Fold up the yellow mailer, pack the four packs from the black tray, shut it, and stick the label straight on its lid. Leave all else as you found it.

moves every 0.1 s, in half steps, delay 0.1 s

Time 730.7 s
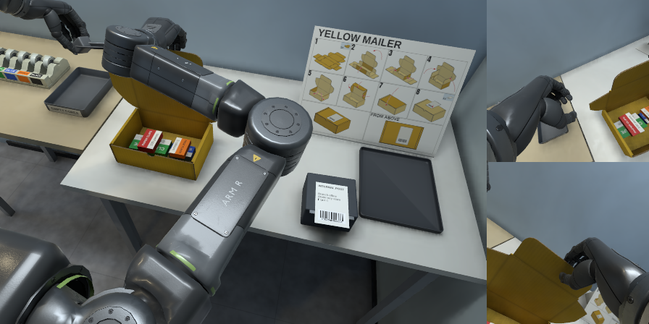C551 R460606422512587548513450586017t515529624i521561625m504562625r488562622l472564609e518586335 L404609434533594491475500403025t515473624i521433625m504433625r488433622l472430609e338609367

Rt500502500i500497500m500498500r500498500l500498500
R501498496t500504500i500495500m500495500r500495500l500495500
Rt500503500m500495500
Rt500504500i500495500m500495500r500495500l500495500
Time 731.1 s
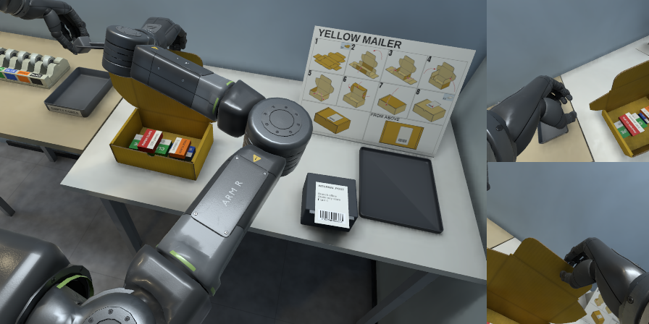C551 R460605422512587548513450586010t515533624i521558625m504559625r488559622l472561609e518586335 L404609434533594491475500403025t515473624i521433625m504433625r488433622l472430609e338609367

Rt499504500i500495500m500495500r500495500l500495500
Rt499504500i500495500m500495500r500495500l500495500
Rt500499500i500499500m500495500r500495500l500496500
Rt500505498i500496498m500500499r500495500l500496500
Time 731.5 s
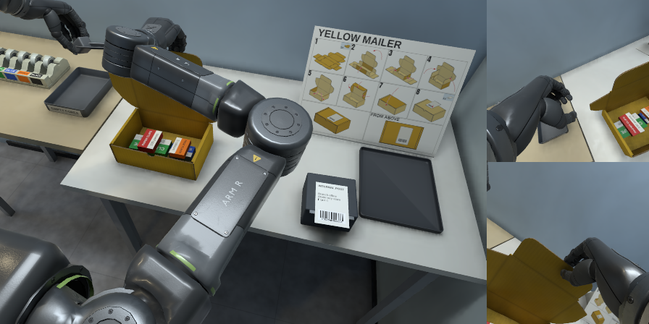C551 R460605422512587548513450586003t515536625i521554626m504553625r487553622l472555609e518586335 L404609434533594491475500403025t515473624i521433625m504433625r488433622l472430609e338609367

Rt501511496i499493497m500499498
Rt502517494i499492497m500499498r500498499
R501498494r501497499
R497500481504500499500l501498499
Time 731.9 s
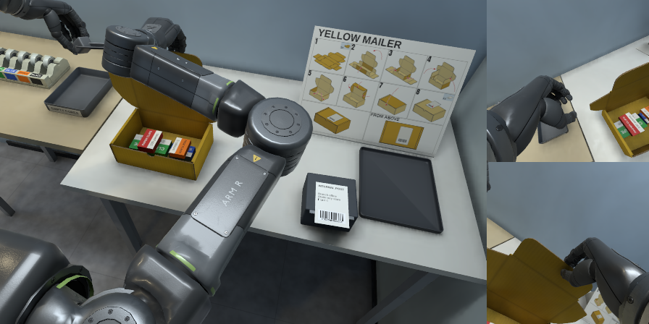C551 R460605421512587548513451586001t515537624i521553625m504553624r487551622l472553610e518586335 L404609434533594491475500403025t515473624i521433625m504433625r488433622l472430609e338609367

R492502465507500498500m500498499r501497499
R490504450509500498500t501514495e512504493
R488506443509500498500r500497498e512504493
R488508443513500497500t501514495i500492497l500499500e512508493
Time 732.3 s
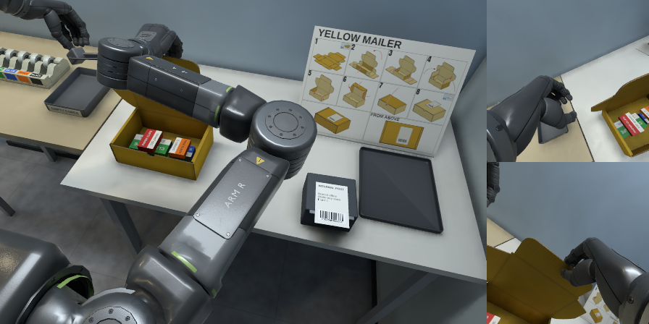C551 R458606415513585552512447584000t516538624i521552625m504552624r488551622l473552609e520587334 L404609433533594491475500403025t515473624i521433625m504433625r488433622l472430609e338609367

R488510443515502498500e507512496
R489514448519502497500e505516497
R489516454522500495500
R492516467518500494500
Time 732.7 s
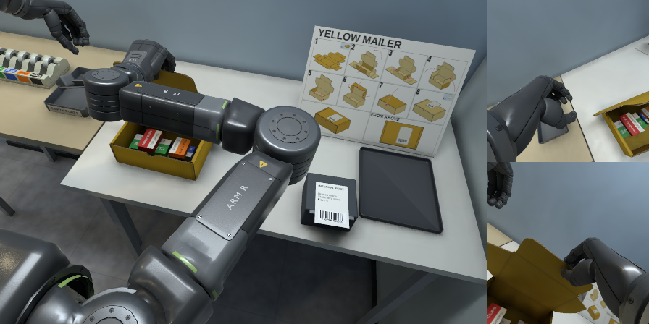C551 R456608406516578560511438578000t515538624i522552625m504552624r487550622l472552609e522588333 L404609434533594491475500403025t515473624i521433625m504433625r488433622l472430609e338609367

R497516481517500496500
R499524489522500495500
R501536496531500493500
R502548500535500490500e493542502
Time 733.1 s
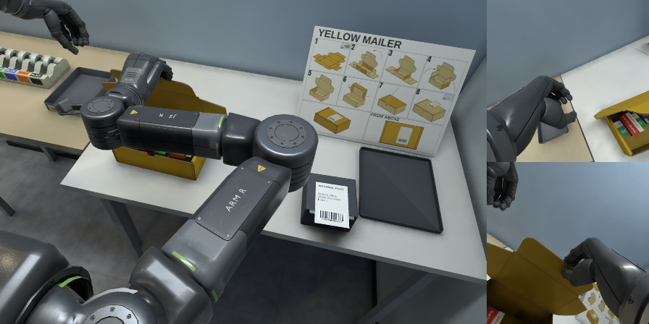C551 R455610402518568571508427568000t515539623i522552625m504552624r487551622l472553610e522592333 L404609433533594491475500403025t515473624i521433625m504433625r488433622l472430609e338609367

R504558507538500489500t501511496m501497499l502497499e489546503
R505568512538502489500t502511496r501497499l501497499e484554504
R506572516538500489500e480560505
R506564518535500490500e480554505
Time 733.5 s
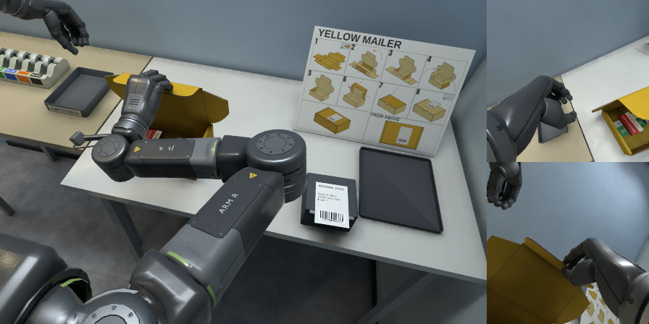C551 R455618403522546586503412547000t515540623i522555626m504554624r487551622l473550609e520600333 L404609433533594491475500403025t515473624i521433625m504433625r488433622l472430609e338609367

R506554516531500491500e480544505
R503538511t500514495m500496499r500499500
R502524507
R503506503489500501500
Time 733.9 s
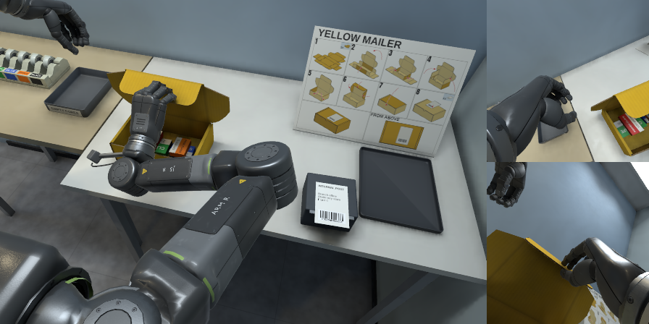C551 R456624405524527593499404528005t516537624i522556626m504557625r487552623l473550609e517608334 L404609433533594491475500403025t515473624i521433625m504433625r488433622l472430609e338609367

R502494500481500503500
R502478500472500505500
R500470498467500508500
R500470498469500507500t501516494m500494498
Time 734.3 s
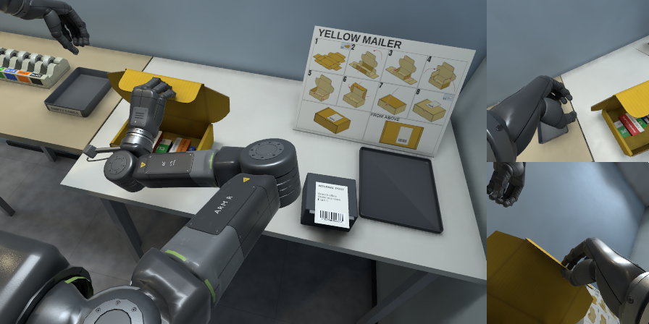C551 R456622405523537590501407538002t516538624i522556626m504556625r487552623l473550609e518606334 L404609433533594491475500403025t515473624i521433625m504433625r488433622l472430609e338609367

R501474496476500506500e509468498
R501484496484500504500r500497499
R500492498
hold
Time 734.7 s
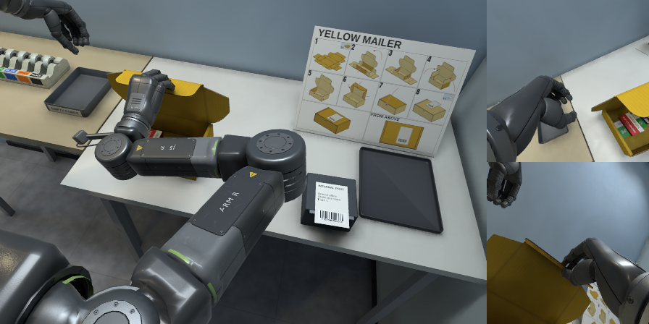C551 R456618404521549584504413550000t516540623i522555626m504554625r487552623l473550609e520600333 L404609434533594491475500403025t515473624i521433625m504433625r488433622l472430609e338609367

R502500500498500500500
hold
Rt500507497i499495498m500498499r500498499
Rt499500500i500499500m500500501r500501500
Rt500499500i500501500m500501500l500501500
Rt500499500i500502500m500502500r500502500l500502500
Rt500498500i500502500m500503500r500502500l500503500
Rt500497500i500503500m500503500r500503500l500504500
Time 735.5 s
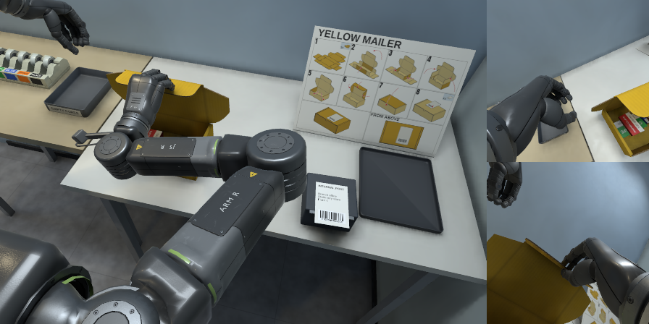C551 R456618404521550584504414550003t515538624i522557626m504555625r487553623l473551609e520600333 L404609433533594491475500403025t515473624i521433625m504433625r488433622l472430609e338609367

Ri500503500m500504500r500504500l500504500
Rt500499500i500503500r500504500
Ri500502499m500501500
Rr500501500
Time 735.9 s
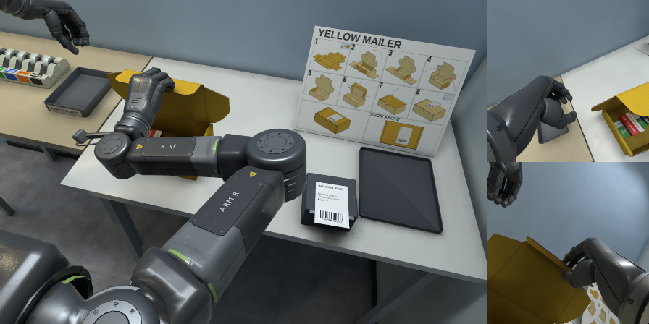C551 R456618405521550584504414550010t515535624i522561627m504560625r487557622l473556609e520600333 L404609434533594491475500403025t515473624i521433625m504433625r488433622l472430609e338609367

R500490498498500501500t500497500i500505498m500503499r500505499l499506500
R501474496491500502500t500496501i500504499m500504500r501506499l500507500
R500456492484500504500t500494501i499504500m501507500r501508499l499511500
R498444483480500505500t500495500l500508500
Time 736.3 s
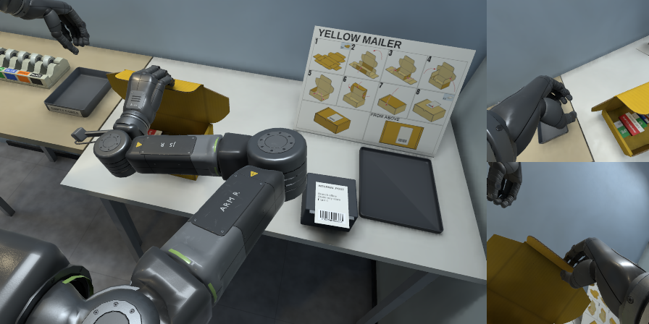C551 R456617405521552583504415552015t515533624i522565625m504563625r487561622l473560609e521599333 L404609434533594491475500403025t515473624i521433625m504433625r488433622l472430609e338609367

R505442472477500509500t500495500m500503500r500504500l500506500e517456492
R522444464474498512500
R546458464471498515500
R572478475470496521500
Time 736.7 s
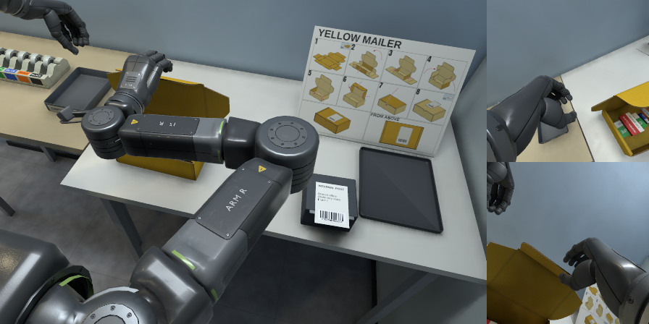C551 R456607400518565574508424564024t515528624i521567625m504567625r487567621l473569609e524592331 L403609434533594491475500403025t515473624i521433625m504433625r488433622l472430609e338609367

R588492485469496523500e579492425
R596498489469496525500e577490416
R595496491469498525500e569488416
R593498493471498526500e558492420 L503500497
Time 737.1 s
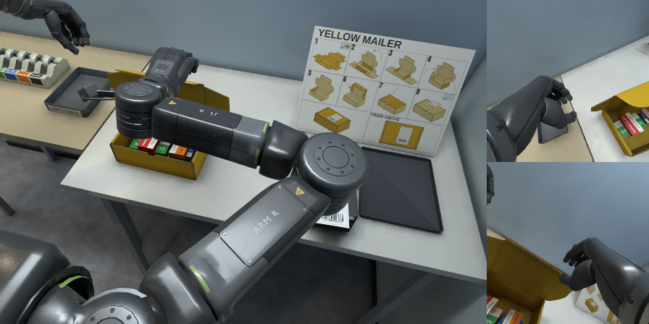C551 R471605396506580560516440579025t515527624i521567625m504567625r487568621l473569609e538589319 L404609433533594491475500403025t515473624i521433625m504433625r488433622l472430609e338609367

R584504501469496525500 L507502496
R574510511469496525500 L516508494
R560516524469496523500 L525510492
R549524533467498523500 L532516489
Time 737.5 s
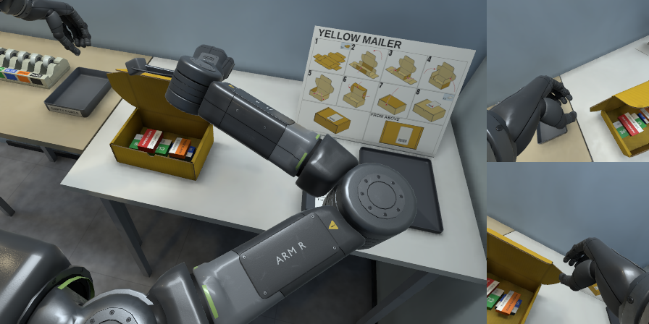C551 R486606396491590542522461589025t515527624i521567625m504567625r487568621l473569609e547588305 L405610433533594491475500403025t515473624i521433625m504433625r488433622l472430609e338609367

R539530543467498523500 L538518487
R531532549467498523500 L545522485
R525532548470498521500 L545522485
R522530545475498518500 L541520486
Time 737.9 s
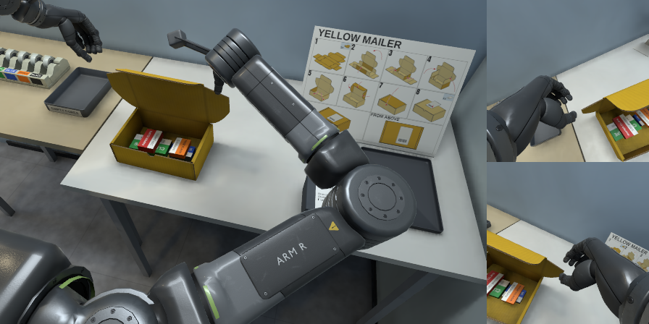C551 R494612403476595522525484596025t515527624i521567625m504567625r487568621l473569609e546589307 L412613431533594491475500403025t515473624i521433625m504433625r488433622l472430609e341612368

R515522531482498514500 L528514488
R509510515
R501500502 L503500497
hold
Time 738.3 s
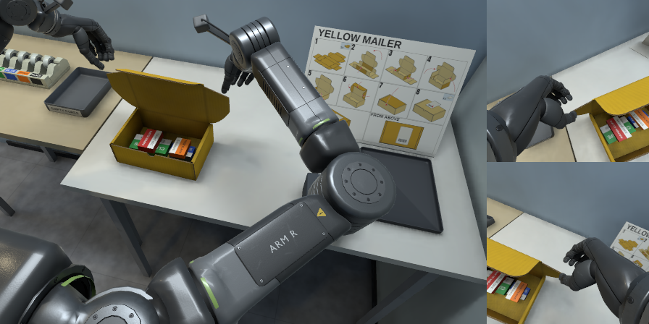C551 R497617410466594508524500597025t515527624i521567625m504567625r487568621l473569609e543590313 L418617430533594491475500403025t515473624i521433625m504433625r488433622l472430609e344614368

hold
hold
hold
L498498500
R499498498
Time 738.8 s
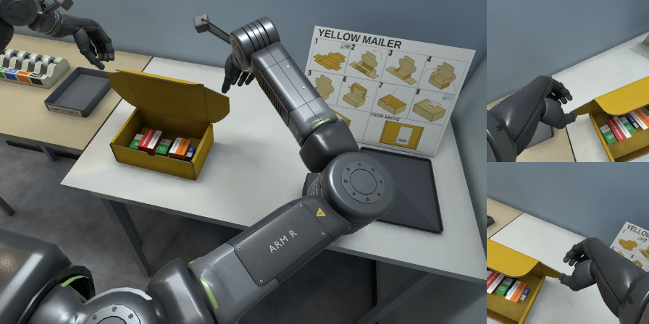C551 R497617410467594509524500597025t515527624i521567625m504567625r487568621l473569609e543590313 L418617430533594491475500403025t515473624i521433625m504433625r488433622l472430609e344614368

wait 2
R493510494498504500500r500499500l500499500e500496500 L501510496500502498500t500499500i500501500m500501500r500501500l500501500e495502497
R486524488t500505499i500497499m500499499r500496500l500497500 L506522493t500496499r500503500l500504500
R482534489498504500500t500502500i500498500m500498500r500498500l500498500 L510534492500504500500t500498500r500502500l500502500
R485536494500502500500t500503500m500499500r500495500l500496500 L512536493500502500500t500498500r500505500l500505500
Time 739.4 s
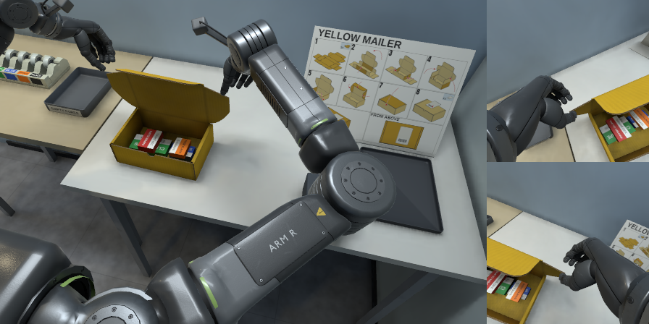C551 R496619409467594509526500597024t515528624i521566625m504567625r487566621l473568609e543590312 L419619429533594491474500403023t515472624i521434625m504434625r488434622l472431609e343614367

R488534499t501508498i500496499m500498500 L512534493t501492498i500504499m500502499
R490530499t500503500i500496500m500496500 L512530493t500497500i500504500m500504500r500503500
R492518500t500503500i500498500m500499500 L507518496
R494506499t501509498i500495499m500497499 Lt499503501i500500501m500500501
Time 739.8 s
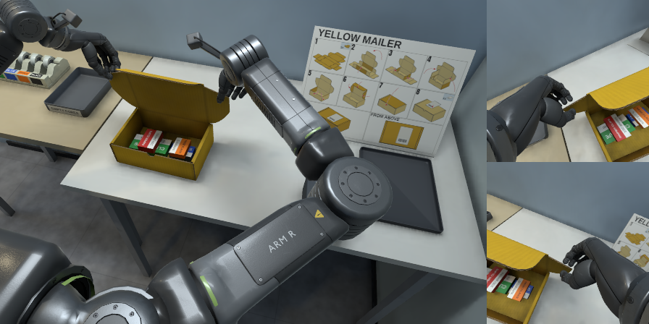C551 R494626408467594509527500596014t516534623i521562625m504564625r487562621l473564609e543593312 L421626428533594491473500404015t516466623i521437625m504436624r488438622l473436609e343618366

Rt500497500i500501500m500501500 L499498498t500494498i500503499m500501499
Rt500503499i500497499m500498500r500496500l500495500 Lt500500501i500502500m500502500r500502500l500503500
Rt500507498i500495499m500497500 Lt500498501i500505500m500504500r500505500l500505500
Rt502517494i500490497m500494498 Lt500500502i500503501r500505500l500506500
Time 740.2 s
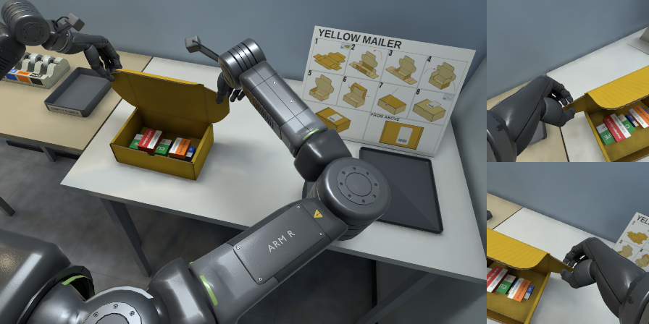C551 R493627409467594509527500596012t516535623i521561625m504563625r487561622l473563609e542594313 L421627428533594491473500404011t515464623i521439625m504438624r488439622l473437609e344619366

Rt502515494 Lt500496500i500504500m500504500r500505500l500506500
Rt501512495i499492497m500496498r500498500l500498500 Lt500495500i500505500m500504500r500505500l500506500
Rt501510496i499491497m501497499 Lt500494500i500506500m500504501r500505500
Rt501510496m501496499r500498500 Lt500495500i500505500m500504500r500504500
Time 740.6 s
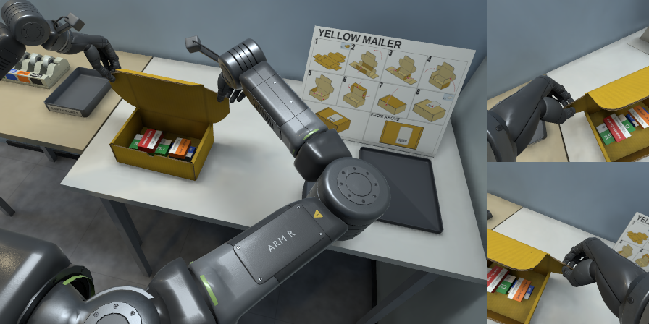C551 R493627409467594509527500596000t516544621i521557624m504559624r487557621l473559609e542594313 L421627428533594491473500404005t515463625i521444625m504443625r488445622l472444609e343619366

Rt501511496 Lt500498500i500501500m500505500r500501500
Rt501512495i500490496r500499500l500499500 Lt500493498i500504498m500501499r500502499l500503500
Ri500490497m500496499r500499500 Lt501484494i499508496m500502498r500503499
Rr500498500l500498500 Lt502476490i499513495m501504497r501504498
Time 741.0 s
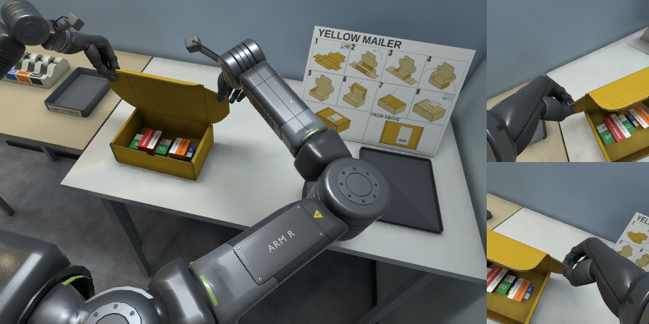C551 R493627409467594509527500596000t516543621i521557624m505558624r487556622l473557609e542594313 L421627428533594491473500404000t515461625i521446626m504446626r487447622l472447609e343619366

Lt503476489i499513495m501506497
R499498496500502500500t501513495i499489496m500496499 L499498498r501504498
R497498489501510502500 L499498489500490498500t502477490
R492500482503520505500 L497500481500480494500m500505498
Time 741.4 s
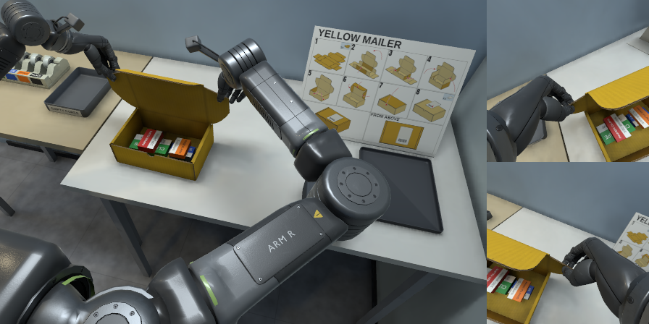C551 R493627409467594509527500596000t516543621i521556625m504558624r487554622l473556609e542594313 L421627428533594491473500404000t516459624i521446626m504446625r488448622l473449609e343619366

R488502474502530507500t502514494i499489496m500495498r501497499l500499500 L497500472498468491500
R486502474504536507500 L497502470499464489500
R482504475504540509500e500500500 L502502469499460489500
R481504479506540510500 L504502470501462490500
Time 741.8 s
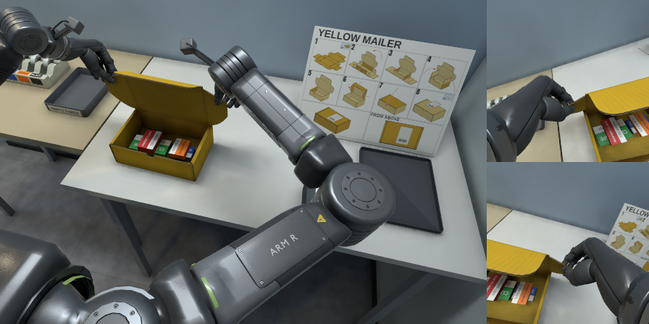C551 R492627405466593517543500590000t516543622i521556625m504557624r488554622l473555609e544594311 L421627425538592497491500400000t515459624i521447626m504446625r487448622l473449609e341622364

R478502480506538510500 L507502473501462490500
R475502483508538510500 L511502474501462488500
R475502485508536510500 L515502475502462486500
R474502487510536511500 L517502475502462486500t503477490i499514494r500502499
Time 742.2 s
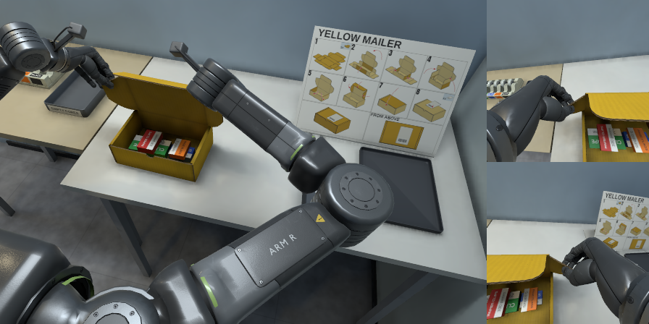C551 R489628402467590530565499576000t516543622i521556625m504557624r488553622l473555609e543595311 L421628421544589508516501401000t515459624i521446626m504446625r488449621l473449609e342625363

R472502489510536511500t502515494i499487495r500499500 L519502476502462486500e529516501
R469502490510538509500 L520502476503464486500t502478490i498516493m500504498
R467502494510538509500e467506541 L524502477505464487500
R464504495513536507500 L527504476507464487500
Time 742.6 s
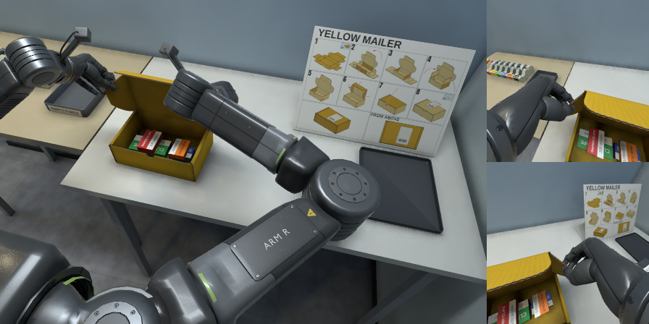C551 R486628400471586543582499557000t517543622i521557625m504556624r488551621l473555609e540597316 L423628418547585522541500409000t516458624i521444626m504447624r488450620l473449609e346629362

R456508495516534504500i499485494m500498500r500499499 L534508472511466488500
R451514492519530499500 L538514464515470489500m500502499
R451524481524520496500t499515493i499486494m500500501 L531524458523480491500
R462534470529510493500t498514494i500485494m500498499 L518534455527490490500t500479491
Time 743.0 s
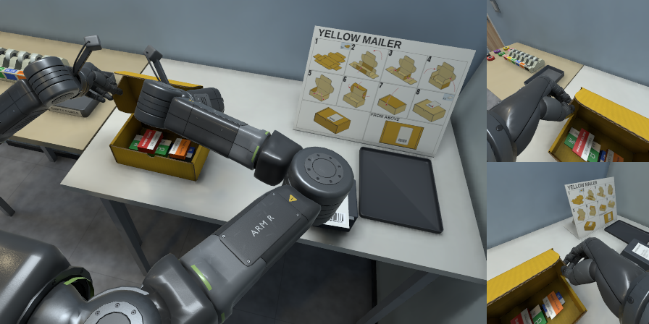C551 R480629399481580557593497536000t519543622i520559626m504554624r488550620l473555609e533599324 L428629414547579539561503421000t517458624i518442626m504448624r488450620l473449609e355633362

R473540462531502491500 L507542454529498491500e471540468
R476544463529500493500 L503546455527502490500t497480491m500501500
R480548466526498494500t496514494 L502550461525504492500
R483550469522496493500 L499552465522504493500
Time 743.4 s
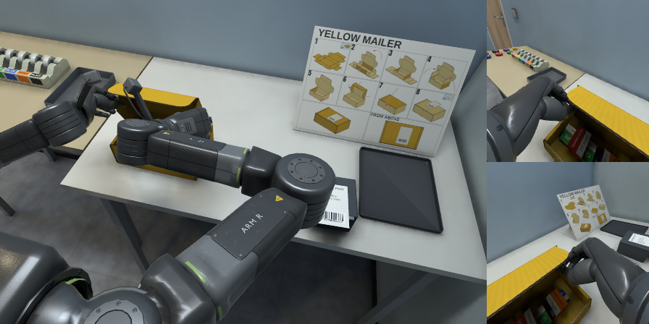C551 R476634393489568572595486528000t520543623i520560626m504552623r488550620l473555609e530606325 L428634406548567557567514427000t518458624i517441627m504448624r488450620l473449609e352640357

R487554472522496493500e496558484 L496554468520504493500
R490552473520496495500t495515493e496568476 L495554472520504495500
R494550476518496494500e498572468 L493554478518504494500t496480491i502521492m501500500
R497544481516496494500e500562469 L492548483516504496500
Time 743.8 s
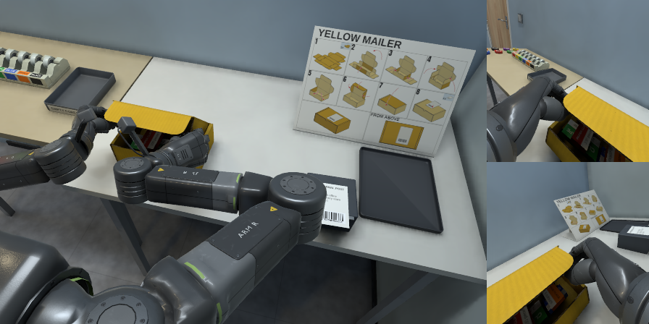C551 R475643388491557582594478525000t519542623i521560626m504552623r488550620l473555609e529617322 L426642401550556566568522430000t517458624i517441627m504448624r488450620l473449609e345646350

R499530489511496497500e502538478 L494532490509504496500
R497514495
hold
Lt496481491m500502499
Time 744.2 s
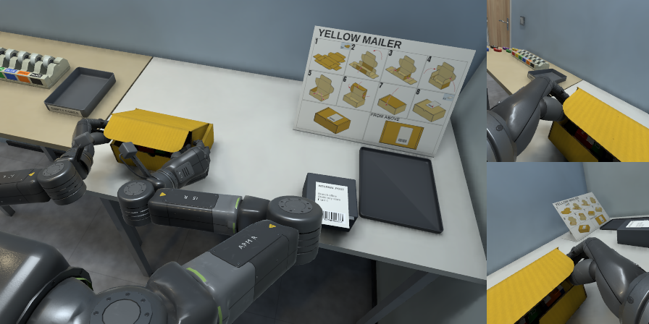C551 R475648385492549587594474524000t517542623i521560626m504552623r488550620l473555609e529625318 L425648399552549570568526431000t516458624i517442627m504446625r488450620l473449609e341649345

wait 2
Rt498508497i500492498 Lt498490496i502511497m500501500
Rt501500500i500499500 Lt501500500i501500500m501500500
Rt500499500i500501500m500501500r500501500l500501500 Lt500501500i500499500m500499500r500499500l500499500
Rt500498500i500501500m500502500r500502500l500502500 Lt500501500i499499500m500498500r500498500l500498500
Ri500502499m500503500r500502500l500503500 Lt499502500i499499500m500497500r500497500l500497500
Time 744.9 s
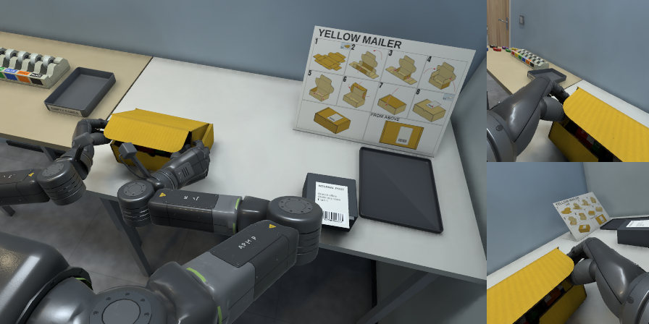C551 R475648385491550586593474524002t518540623i521562626m504552623r488551620l473555609e529625318 L425648399553549570567526431002t517459624i518439627m505446625r488450620l473449609e341649345

Rt499497500i500502500m500504501r500503500l500504500 Lt499503500i499498499m500497500r500496500l500496500
Ri500502499m500503500r500503500 Lt499507500i501496499m500494500r500491501l500490500
Rr500503500 Lt499507500i502498498r500491501l500492500
Rr500502500 Li503500498
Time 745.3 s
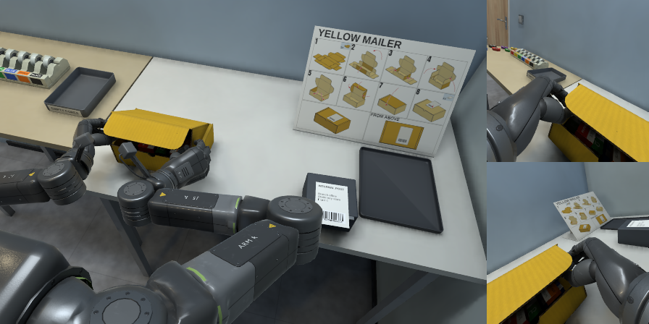C551 R475649385491550586593474525008t517538623i521566626m504557623r488554620l473559609e529625318 L425649399553550569567526430011t516464624i517436626m504441625r488443621l473442609e341649345

L500498500t499503500i503502498l500496500
Ri500498500r500500501 Li502503498r500499500
Ri500497500r500499500 Li502504499r500499500
hold
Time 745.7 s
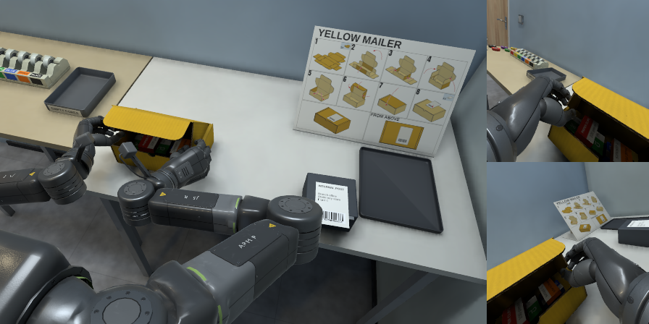C551 R474649385491550586593474525009t517537623i521566626m504557623r488555620l473559609e529625318 L425649399553550569567526430016t515468624i521435624m504439625r488439621l473437609e341648345

Ri500496500 Li501504500
Li501505500
hold
R500498494 L498498493i500504500
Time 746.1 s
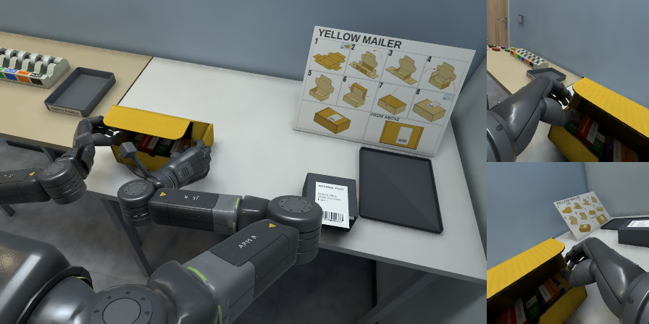C551 R475649385491550586593474525008t517537623i521565626m504557623r488555620l473559609e529625318 L425649399553550569567526430015t515468624i523437625m504439625r488438621l473436609e341648345

R504498476i499497499e506516483 L487496480
R513494458e518528463 L469494469i499504499
R541486446e539532429 L439486474i499503499e438478484
R565476446500500498500t500497500i500500499m500502500r500503500l500503500e557520407 L416478489500502502500t500501500i499500500m500499501r500499500l500499500e411458484
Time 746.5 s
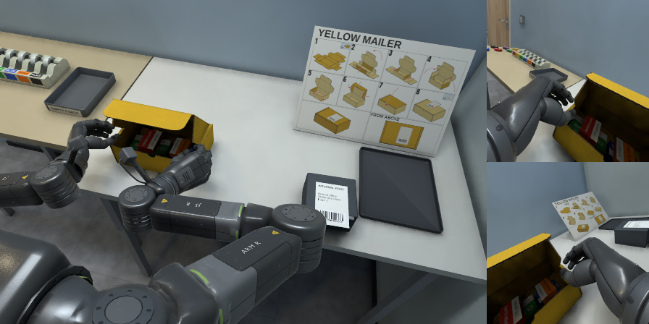C551 R476648381491551586593474526007t517537623i520562625m504557623r488555620l473559609e530627315 L422648396553550569567526430013t515468624i522441625m504439625r488438621l473436609e338649344

R572466461495494495500t499496501i501500500m500504502r500507501l499505500e563498407 L418470512498510508500i499497500e402436489
R555460477490488491500t498494501i501502500m500506502r499509501l499506500e554480427 L438468523496518516500t500503500i499495501m500497500r500497500l500497500
R533458494486484488500t498495501r499507501 L465470530494526523500t500502500r500498500
R514462502485482486500t499495500i500503500m500504501r499505501l500504500 L484476529493530527500t500503500i500496501m500497500r500497500l500497500
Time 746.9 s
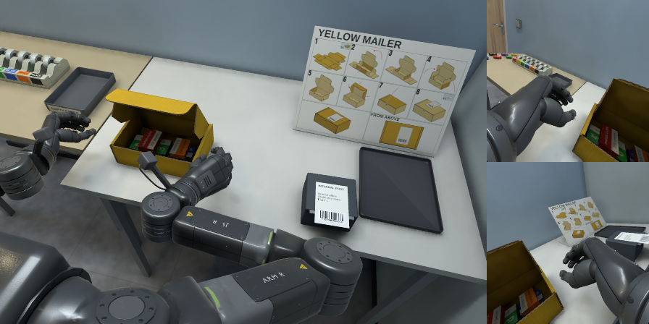C551 R488642374489554583591472531014t516533624i521563625m504561624r488562621l472565609e541628299 L408643397555554564559529425017t515470624i521438625m504437625r488436621l473434609e321638342

R505464505485480486500 L495478528491534527500i500497500
R503464503485480486500t500496500i500502500m500503500r500503500l500503500 L496478526491534527500t500503500i500497500m500497500r500497500l499497500
R503464503483480485500 L496478526491532527500
R503464503483482485500t500497500i500502500m500503500r500503500l500502500 L497480526493532527500t500503500i500497500m500497500r500498500l500497500
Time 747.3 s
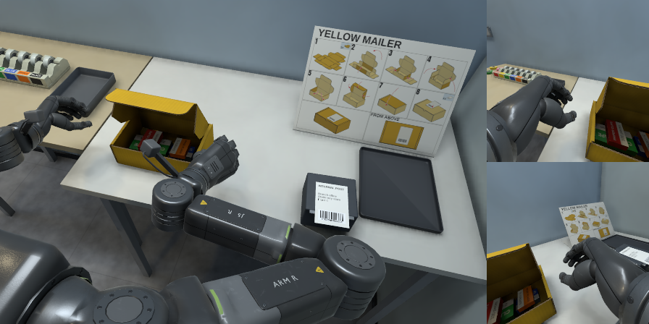C551 R489636374484564575583467545022t515528624i521566625m504565625r487566621l473568609e546620296 L407640402556568548536533413024t515472624i521434626m504434625r487433621l473431609e312626343

R503464505483480485500 L499478527493532527500r500498500l500498500
R501466502483480485500t500497500i500503500m500503500r500502500l500503500 L497480526491534527500t500503500i500497500m500498500r500497500l500497500
R501464502483480485500 L498480524491532527500m500498500
R501464502485480486500t500497500i500503500m500503500r500502500l500503500e512454495 L498480524491532527500t500503500i500497500m500497500r500497500l500497500
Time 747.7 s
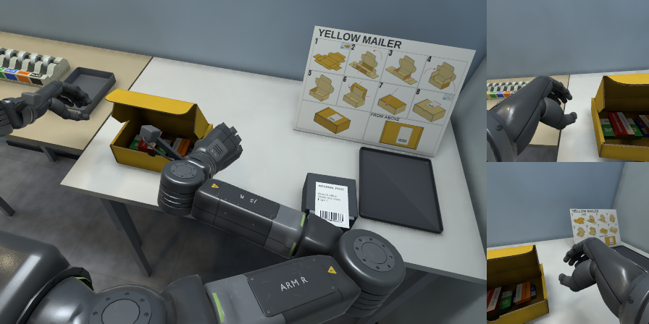C551 R489630375482574565573466559028t515525624i521568625m504568625r487569621l473571609e550612294 L406637407551579532510532406029t515475624i521431626m504431625r487430621l472428609e309616344

R503464505485480486500 L500480525493532527500t500503500e502456517
R503466503483480485500t500498500i500502500m500503500r500503500l500502500 L499480527493534527500i500497500m500497500r500498500l500498500
R503464503483482485500 L499478527493534527500t500503500r500498500l500498500
R501466502483482485500t500498500i500502500m500502500r500503500l500503500 L500480525491534527500i500497500m500497500r500497500l500497500
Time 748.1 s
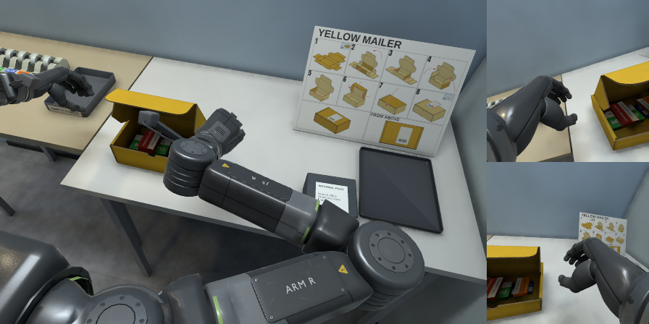C551 R489624375482582554561466572033t515523624i521571625m504571625r487571621l473573609e552604293 L406634412542589518485527405035t514478624i521428626m504428625r487428621l473426609e309608347

R501464504483480485500 L500480523491532527500t501503500r500497500
R501464504483480485500t500497500i500503500m500502500r500502500l500503500 L502480523491534527500t501503500i500497500m500497500l500497500
R499466504485480486500 L505482522494534525500t500503500i500497500r500497500l500497500
R497468505485482488500t500497500i500503500m500503500r500502500l500502500 L509484521496536524500t500503500m500497500
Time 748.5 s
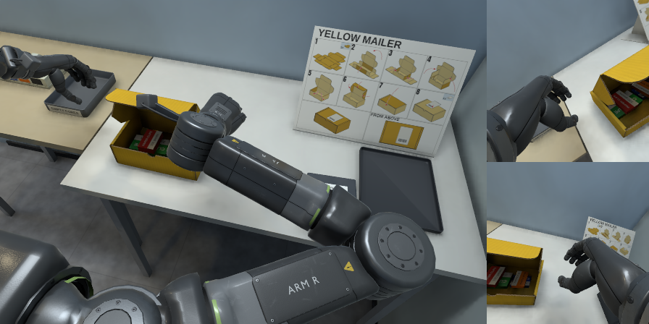C551 R490618376484589542548469582037t515521624i521573625m504573625r487574621l473576609e552598294 L405631416528596505461516409042t515481624i521425626m504425625r487424621l473422609e313602352

R490472506486482488500 L517490521500536523500t500503500i500497500m500497500r500497500l500497500
R486476507489484487500t500498500i500502500m500502500r500503500l500502500 L524496520505538520500t500503500
R478480507491486487500 L535504517511540515500t500503500i500497500m500497500r500497500l500497500
R473484508494488490500t500498500i500502500m500502500l500502500 L540508514512540511500t500503500
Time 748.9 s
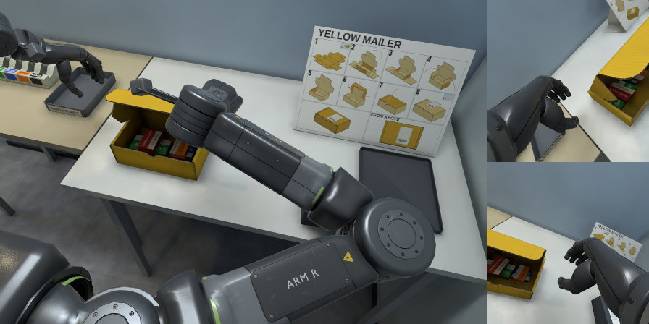C551 R488614377487594533536473590042t515518624i521576625m504576625r487576621l473578609e551593297 L408630420515599500438509422048t515485624i521422626m504421625r487421621l473419610e320600359

R469488509496490493500i500501500 L547512512515540506500t500504500i500496500m500496500r500496500l500497500
R467492508496492493500t500498500i500502500m500502500r500502500l500502500 L551516511517540504500t500503500i500498500m500498500
R465494510496492493500 L553518509518540503500t500504500i500496500m500496500r500496500l500496500
R465494510498492491500t500498500i500502500m500501500 L553518509518538503500e539510518
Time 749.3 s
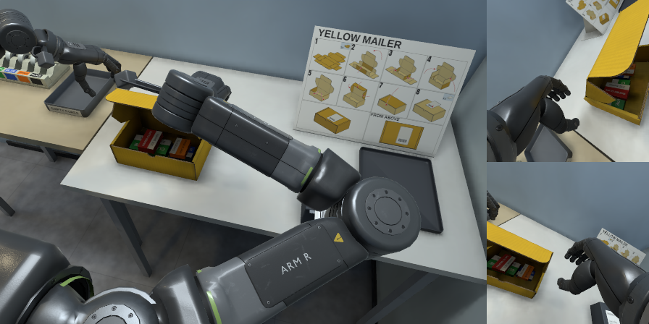C551 R482612379491595529528475593046t515517624i521578625m504578625r487578621l473580609e548591303 L417632423511599506419513442055t515488624i521418626m504418625r487417621l473416610e328602363

R465494510498492493500m500501500 L553516511518538501500t500504500i500496500m500496500r500496500
R467494508498492493500t500498500m500502500r500502500l500502500e479484532 L553516511520538501500t500502500r500498500l500498500
R467494508498492493500i500501500 L551518511518540503500t500504500i500496500m500497500r500496500
R465494510498490491500t500498500i500502500m500502500 L553518511518540503500l500497499
